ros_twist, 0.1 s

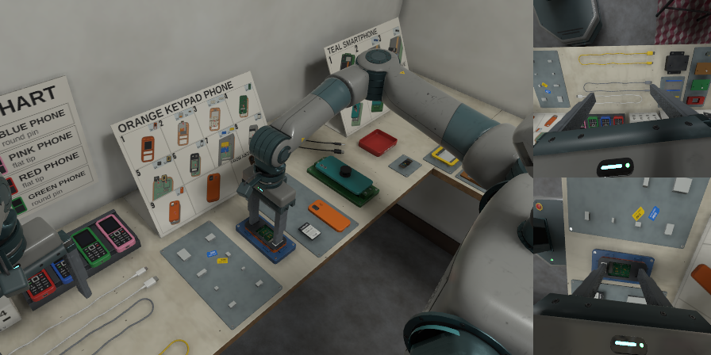R 531 -63 839, 0 0 -100, 99 -12 0, 75. L 575 429 1027, 0 0 -100, 0 100 0, 128. Base. Camera 134 476 1616, 44 -59 -67, -78 -63 4

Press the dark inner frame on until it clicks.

right_twist: {linear: {x: -0.002, y: 0.001, z: -0.027}, angular: {x: 0.00, y: 0.00, z: 0.00}}
right_gripper: {position: 0.075}
left_twist: {linear: {x: -0.005, y: 0.000, z: 0.003}, angular: {x: 0.00, y: 0.00, z: 0.00}}
left_gripper: {position: 0.128}
cmd_vel: {linear: {x: 0.000, y: 0.000}, angular: {z: 0.00}}
